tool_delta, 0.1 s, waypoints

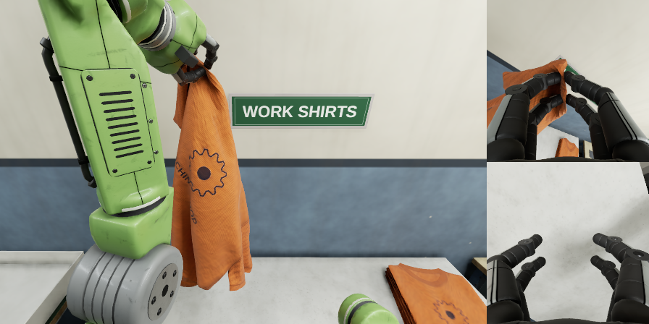R 215 674 225, 0 100 0, -57 0 -82, 69, tips 19 -43 147, 18 43 146, -18 43 146, -18 -43 146. L -82 9 458, 17 26 95, 73 -69 6, 0, tips 19 0 146, 18 -16 145, -18 -13 145, -18 2 147. Base. Head 0 26. Camera 860, 0 44 90, 100 0 0

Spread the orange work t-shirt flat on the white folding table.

R477467490511490505499t500500500i500500500m500501500r500500500 L499501500495495502500t499470477i500543472m500543470r500458464 B500500500
